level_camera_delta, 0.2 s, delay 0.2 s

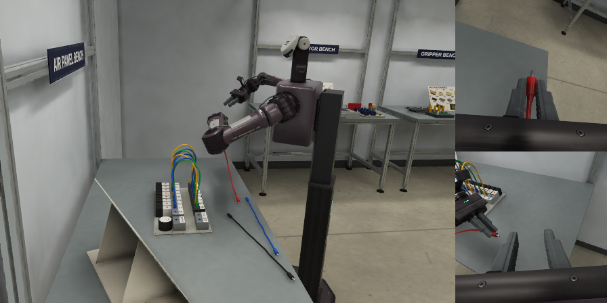R 22 396 2198, -68 47 -56, -64 0 77, 33. L -11 562 2001, -2 59 81, 94 -27 22, 12. Base. Camera 742, 2 30 95, 100 -5 0

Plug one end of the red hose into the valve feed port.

R500500500500500500500 L456443439507477458488 B500500500
